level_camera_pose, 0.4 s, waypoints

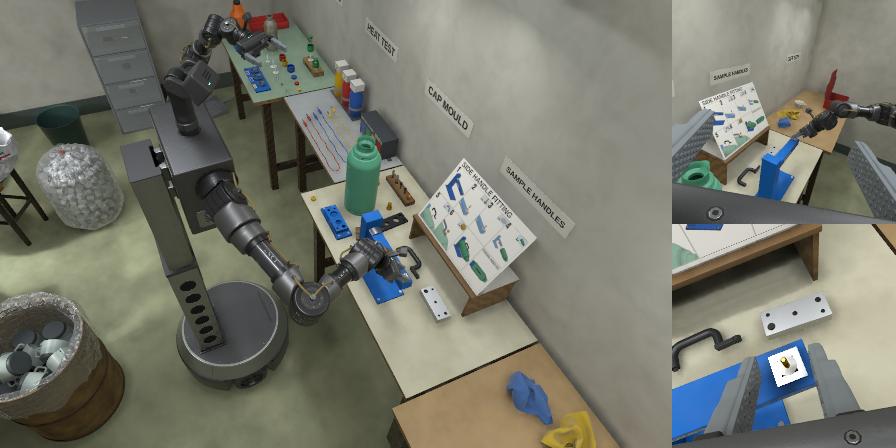R 270 1257 863, 66 73 15, 22 0 -97, 40. L -204 795 1458, 74 8 -66, -67 8 -74, 110. Base. Camera 1505, 2 76 65, 100 -3 0
R568814466566573515522500403040 L449699614574508434433508426110 B500500500

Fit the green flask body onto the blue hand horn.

R561799476569569522528502404102 L449699615
